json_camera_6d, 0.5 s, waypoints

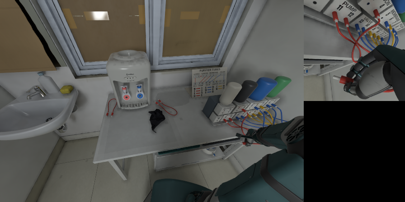R 567 249 600, 16 82 56, 62 -52 59, 7, tips 14 35 124, 22 59 125, 4 57 126. Base. Camera 1397, 0 -75 -66
{"arm": {"position": [0.567, 0.249, 0.600], "rotation": [-0.770, -0.253, 0.586, 0.619, -0.520, 0.589], "gripper": 0.007, "thumb": [0.014, 0.035, 0.124], "index": [0.022, 0.059, 0.125], "middle": [0.004, 0.057, 0.126]}, "base": [0.000, 0.000, 0.000]}

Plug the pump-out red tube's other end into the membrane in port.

{"arm": {"position": [0.561, 0.160, 0.569], "rotation": [-0.406, -0.695, 0.593, 0.890, -0.152, 0.431], "gripper": 0.000, "thumb": [0.017, 0.052, 0.119], "index": [0.021, 0.050, 0.122], "middle": [0.004, 0.051, 0.123]}, "base": [0.000, 0.000, 0.001]}
